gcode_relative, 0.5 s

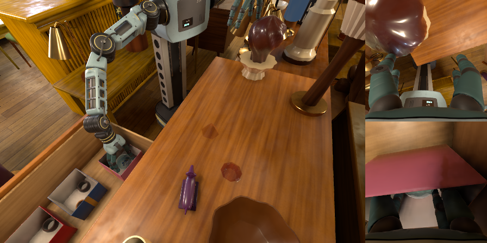R 389 -661 676, 27 9 -96, -20 98 4, 77, tips 18 -67 131, 19 26 141, -19 19 141, -19 -60 132. L 444 -30 1107, 0 0 -100, 0 -100 0, 112, tips 19 66 131, 19 -66 131, -19 -66 131, -19 66 131. Camera 846 -686 1371, -49 40 -77, 65 76 -3

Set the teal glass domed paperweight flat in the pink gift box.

T1 G91 G1 X-9.3 Y-4.8 Z64.0 A1.7 B1.2 C-0.8 S76.8
T1 M100 (ring) 0.0 4.2 -0.1
